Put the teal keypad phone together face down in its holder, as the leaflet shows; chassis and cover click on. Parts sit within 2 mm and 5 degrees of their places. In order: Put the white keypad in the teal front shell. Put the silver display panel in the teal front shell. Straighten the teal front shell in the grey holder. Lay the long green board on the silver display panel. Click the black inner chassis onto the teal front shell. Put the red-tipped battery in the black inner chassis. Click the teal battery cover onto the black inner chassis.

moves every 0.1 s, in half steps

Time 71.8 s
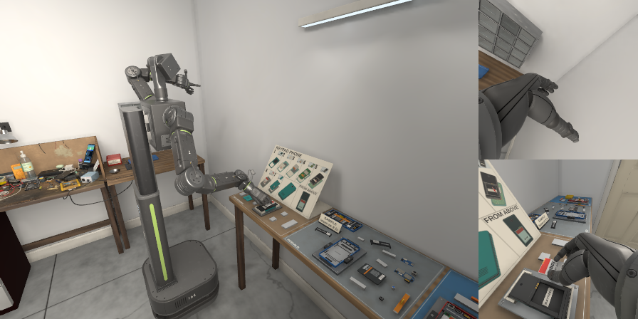C520 R532656500554577534552501415011t513523604i514555605m506538553r492536547l482535543e446602453 L419521691572522565569469434080t513510603i518411604m503410605r489410602l476412586e332497632

R473544546t501505499i500495498
R484538525t500504499i499496499m500499502r500499501l500500501
R493526510500498502500r500499502
Rm500499503l500499502
Ri501496499
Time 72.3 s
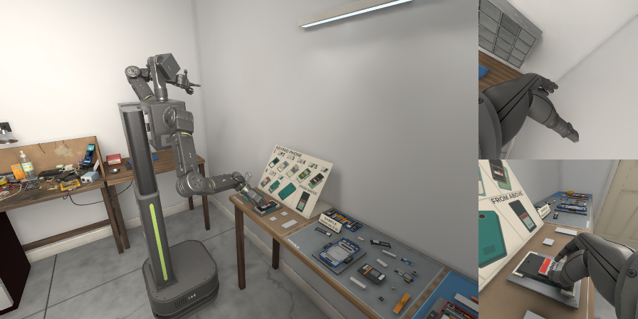C520 R528663506552579533552501415011t513523604i512555605m506537554r492535549l482535544e445608458 L419521691572522565569469434080t513510603i518411604m503410605r489410602l476412586e332497632

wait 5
R500500498
hold
hold
hold
R498500498498504500500
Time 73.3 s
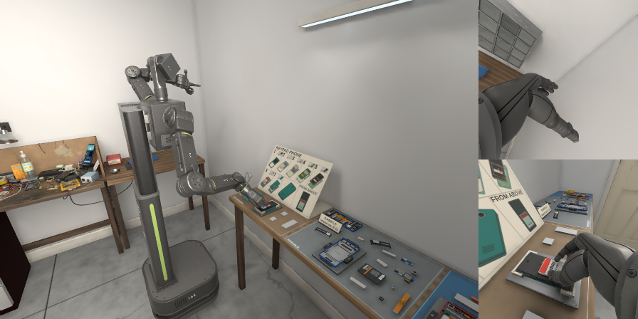C520 R528664506552579533552501415011t513523604i513555605m506537556r492535549l482534545e445608458 L419521691573522565569469434080t513510603i518411604m503410605r489410602l476412586e332497632

R500500500496506502500
R500500500496506504500
hold
R500498500498504502500
hold
